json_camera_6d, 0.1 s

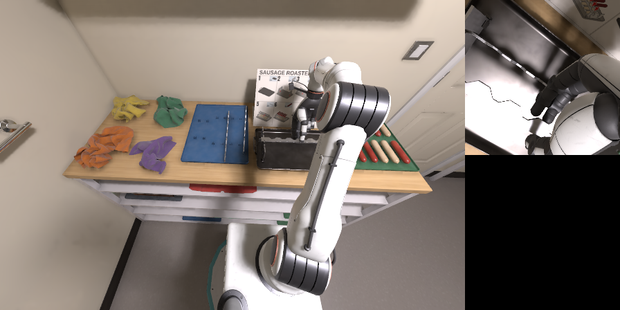R 325 -79 787, -3 100 5, 3 -5 100, 28, tips 22 42 176, 34 91 178, 9 91 177, -14 57 94, -30 55 85. Base. Head 3 53. Camera 1535, 0 -60 -80
{"arm": {"position": [0.325, -0.079, 0.787], "rotation": [-0.999, -0.035, 0.025, 0.027, -0.050, 0.998], "gripper": 0.028, "thumb": [0.022, 0.042, 0.176], "index": [0.034, 0.091, 0.178], "middle": [0.009, 0.091, 0.177], "ring": [-0.014, 0.057, 0.094], "little": [-0.030, 0.055, 0.085]}, "base": [0.000, 0.000, 0.000], "head": [0.051, 0.926]}

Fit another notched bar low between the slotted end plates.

{"arm": {"position": [0.325, -0.079, 0.787], "rotation": [-0.999, -0.033, 0.025, 0.027, -0.054, 0.998], "gripper": 0.026, "thumb": [0.022, 0.043, 0.176], "index": [0.034, 0.089, 0.178], "middle": [0.009, 0.089, 0.177], "ring": [-0.014, 0.056, 0.093], "little": [-0.030, 0.055, 0.084]}, "base": [0.000, 0.000, 0.000], "head": [0.051, 0.926]}
